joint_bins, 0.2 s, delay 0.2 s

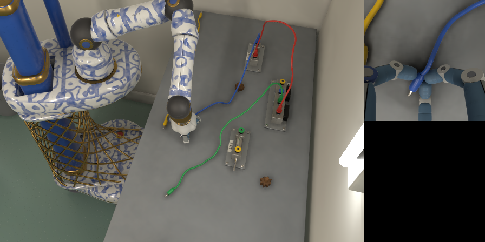R joints 3 66 -67 110 -102 -80 111, 371 -269 5, 15 29 -95, 80 -60 -5, 9, tips 0 -20 133, 8 5 133, -7 6 133. Torso joints 526. Base. Camera 243 -1046 1174, 8 57 -82, 99 -14 0

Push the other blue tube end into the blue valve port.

128 128 128 128 128 128 128 0 128 128 128 128 128 128 129 127 128 128 128 128 128
